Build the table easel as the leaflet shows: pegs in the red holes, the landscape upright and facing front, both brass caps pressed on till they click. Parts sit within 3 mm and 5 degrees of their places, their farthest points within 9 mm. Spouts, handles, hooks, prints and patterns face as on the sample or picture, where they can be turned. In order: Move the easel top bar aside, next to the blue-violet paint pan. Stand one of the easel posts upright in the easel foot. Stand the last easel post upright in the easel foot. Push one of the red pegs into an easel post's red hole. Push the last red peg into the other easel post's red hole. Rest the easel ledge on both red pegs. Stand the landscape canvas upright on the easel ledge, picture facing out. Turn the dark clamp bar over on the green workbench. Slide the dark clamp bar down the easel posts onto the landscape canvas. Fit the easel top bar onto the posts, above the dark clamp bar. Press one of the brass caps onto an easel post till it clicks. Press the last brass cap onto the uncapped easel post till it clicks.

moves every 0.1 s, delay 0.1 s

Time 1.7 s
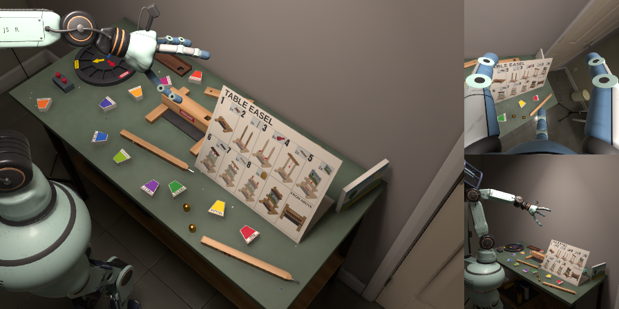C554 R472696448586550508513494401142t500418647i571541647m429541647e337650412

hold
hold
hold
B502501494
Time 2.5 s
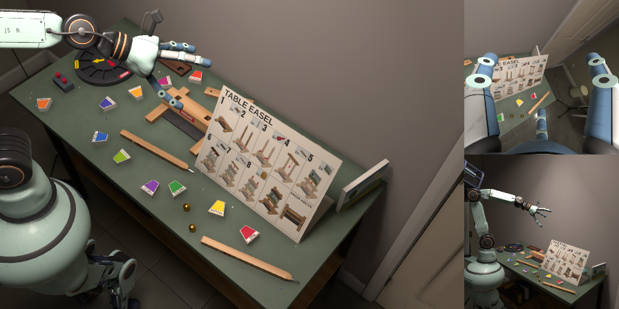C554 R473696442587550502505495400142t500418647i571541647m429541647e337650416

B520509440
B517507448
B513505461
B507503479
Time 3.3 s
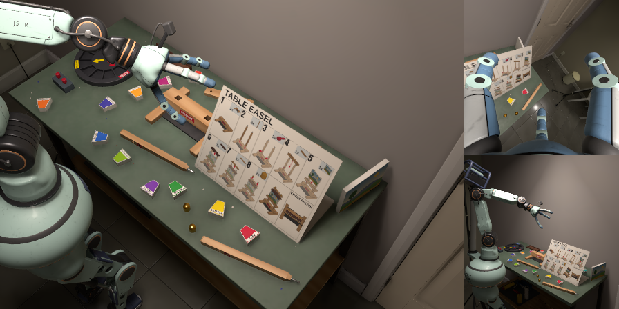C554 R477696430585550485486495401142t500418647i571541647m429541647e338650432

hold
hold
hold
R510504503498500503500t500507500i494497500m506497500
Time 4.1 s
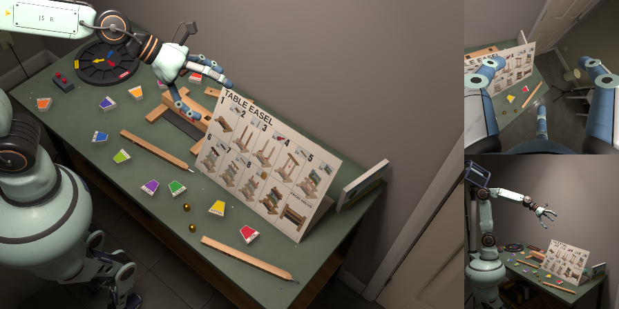C554 R488701434579559483489487401123t500430647i560535647m440535647e350648433

R534531528491491513500t500505500i490495500m510495500
R528531531491489512500t500505500i490494500m510494500
R522531532492487511500t500507500i490494500m510494500
R515527530493485508500t500508500i490494500m510494500
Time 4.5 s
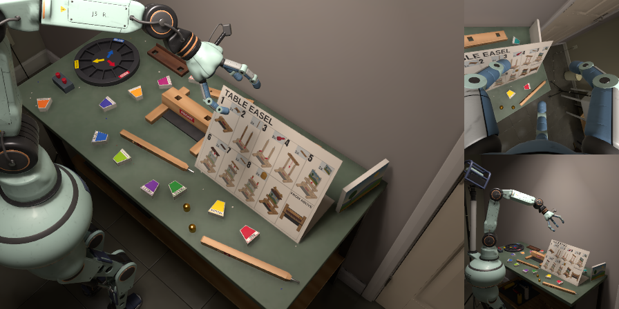C554 R501715447568572485507473404100t500438647i548528647m452528647e374649437

R510524530493483506500t500508500i490494500m510494500
R505519528494482504500t500508500i490494500m510494500
R502517529494481502500t500508500i496497500m504497500
R501515528494481501500t500509500i496498500m504497500
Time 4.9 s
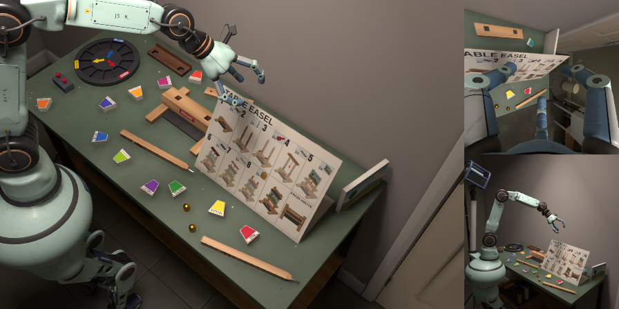C554 R505725460565576494534465413075t500448647i537521647m463521647e384652440

R502513528494481501500t500511500
R504514530494482501500t500502500i494497499m506497499
R505515532493482501500t500509498i485491496m515492496
R507518534493482501500t500503499i497498499m503498499
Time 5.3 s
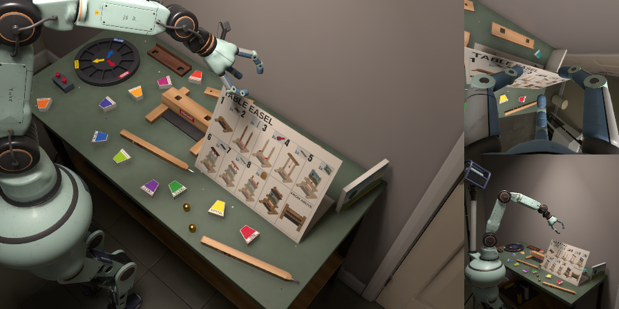C554 R506731474564577504556457429062t500457647i532519646m468518646e388654443

R508520536493482502500t500510498i493496498m507496498
R508522536493483503500t500500501i508504502m492505502
R507524536492483503500i507504502m493504502
R506526536492482503500
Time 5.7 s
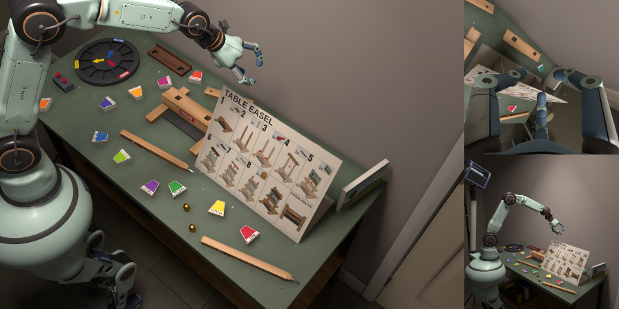C554 R509740489559580511574453452053t500463646i529516646m471517646e396658449

R504528536492482504500
R501529533492483504500
R499529530492483504500
R497527526492483504500
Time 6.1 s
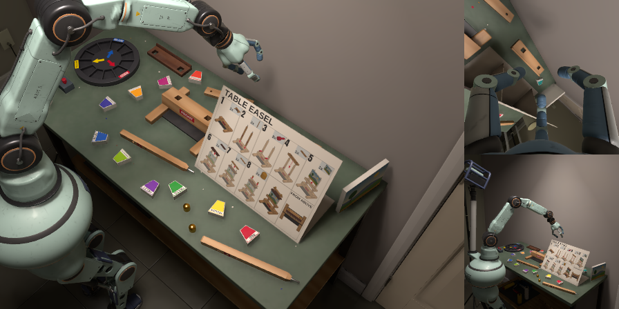C554 R510753504550585515586453480061t500462647i533519647m467519647e406666457

R495528524491483504500
R493527520491484504500
R492527518492484504500
R491526516492483504500
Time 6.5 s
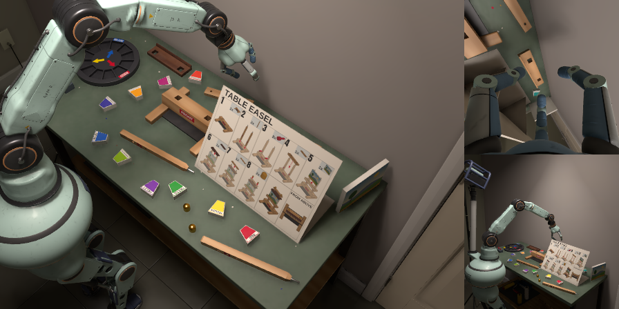C554 R507765514541590515590458508061t500462647i533519647m467519647e412673463

R491526515492483504500
R492525514492483504500
R492524513492483505500
R492524514493483505500
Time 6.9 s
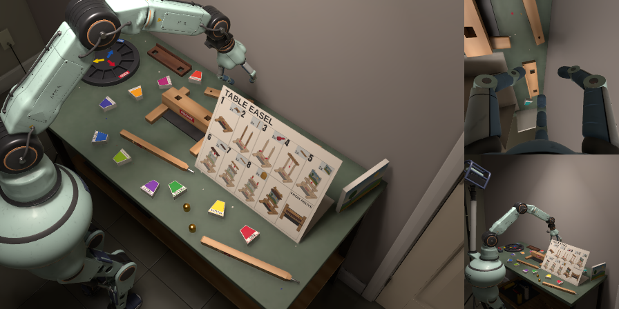C554 R503777521531594513587466536061t500462647i533519647m467519647e416680469

R493525515493483505500
R494525516493482505500
R495525517494482505500
R494526518495482505500
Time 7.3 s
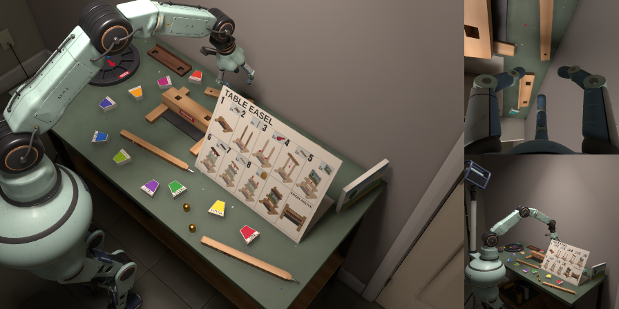C554 R500787527521597509576478562061t500462647i533519647m467519647e421689475

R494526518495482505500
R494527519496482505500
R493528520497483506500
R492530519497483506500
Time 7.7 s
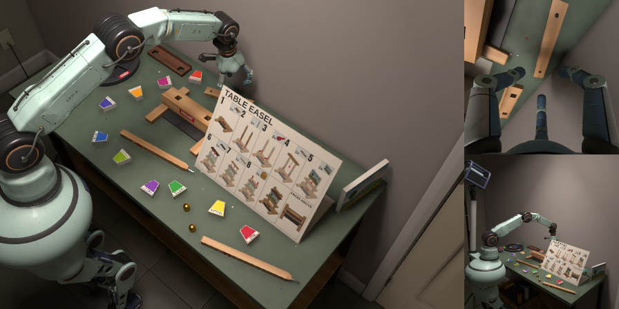C554 R496799535511599507557488581061t500462647i533519647m467519647e425702481

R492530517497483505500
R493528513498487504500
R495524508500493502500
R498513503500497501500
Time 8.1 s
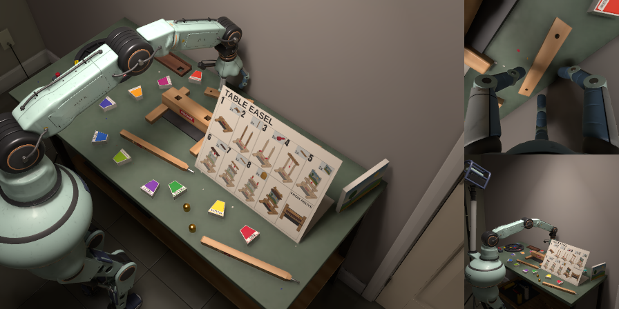C554 R493812542502600504539496592061t500462647i533519647m467519647e428719487

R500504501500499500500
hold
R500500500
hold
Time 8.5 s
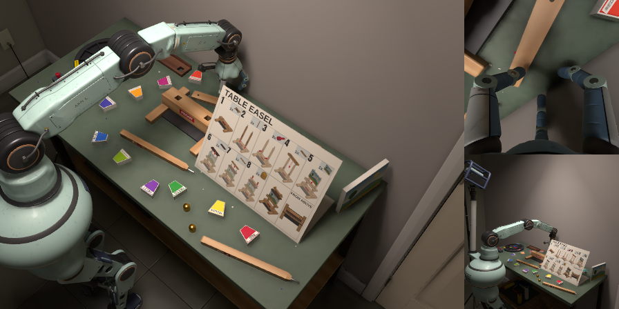C554 R493814542502600504538495592061t500462647i533519647m467519647e428722488

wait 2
R494501497
R488503495
R483504494
R481505493
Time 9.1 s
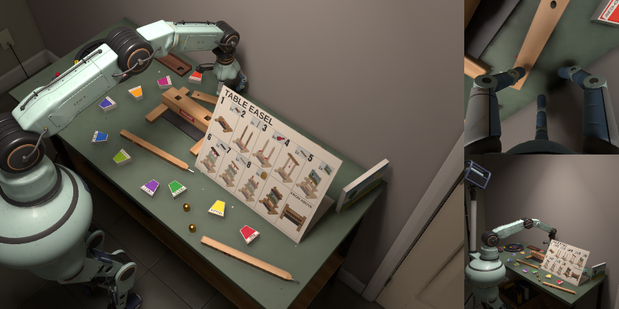C554 R490815541502600504538495592061t500462647i533519647m467519647e427718487

R482505493
R484506493
R489509496
R495512498
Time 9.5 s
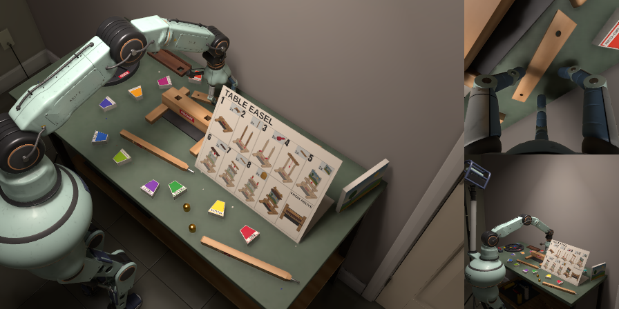C554 R482817538502600504538495592061t500462647i533519647m467519647e424709487

R499513499
R500510500
R500505500
R500502500
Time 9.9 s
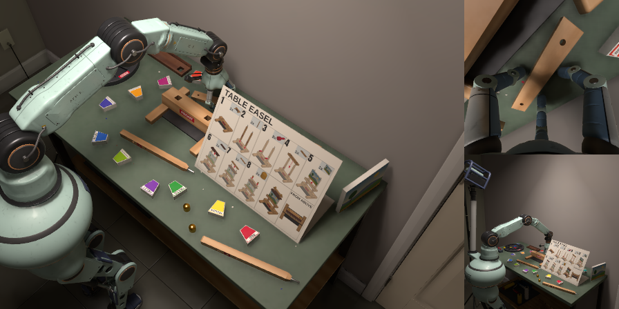C554 R481822537502600504538495592061t500462647i533519647m467519647e425711487

hold
hold
Rt500512500i489494500m511494500
hold
Rt500508500i493496500m507496500
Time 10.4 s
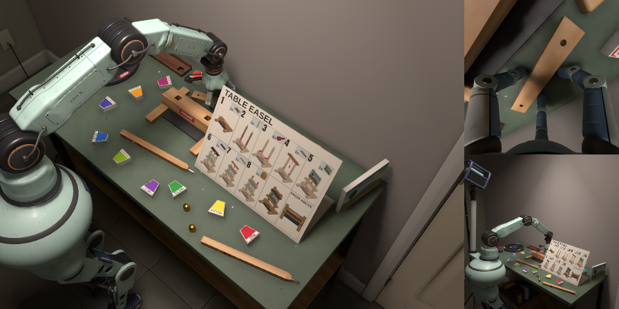C554 R481822537502600504538495592057t500464647i532518647m469518647e425712487

Rt500504498i494496497m506496497
Rt500510496i487492494m513492494
Rt500516493i481488490m519488490
Ri485489492m515489492
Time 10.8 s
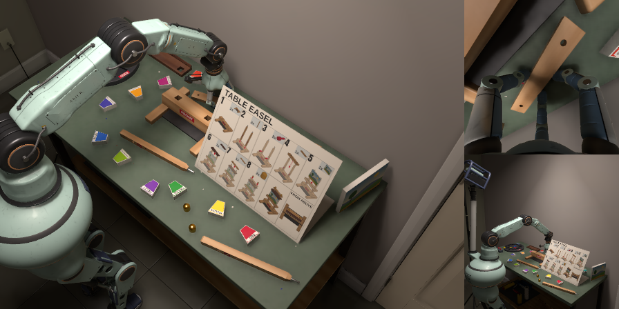C554 R481822537502600504538495592039t500470646i522514645m478514645e425712487

Rt500519493i489489495m511489495
Ri496489498m504489498
Rt500518493i499489498m502488498
Ri499488497m501488497
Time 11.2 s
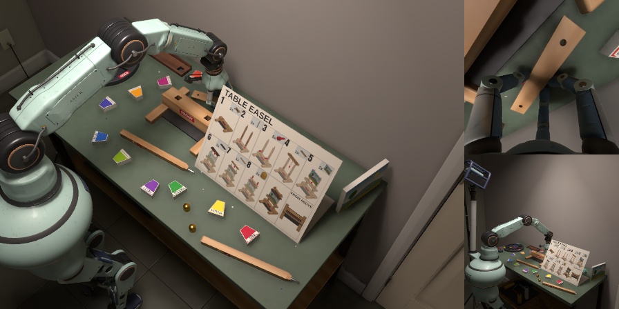C554 R481822537502600504538495592028t500470646i513513643m487513643e425712487

R499494500t500516494i502489498m498488498
R499484501501500500500t500515495i503489499m497489499
R494475504503502498500i504490500m496490500
R486470509505504495500i505490500m495490500
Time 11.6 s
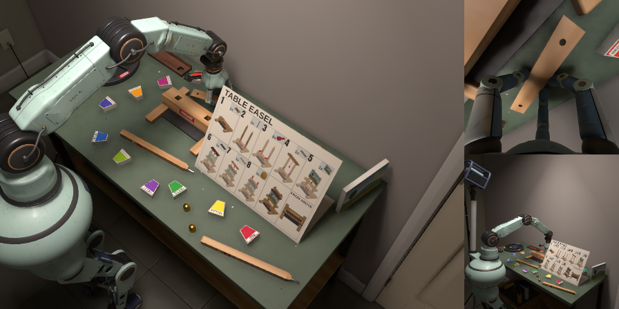C554 R481819538502600505538495592028t500469647i513512643m487512643e424709487

R477468513506506493500i506490500m495490500
R469470512507507492500t500515495i506491500m494491500
R463475508508507493500i506492500
R457478504507507495500m494492500
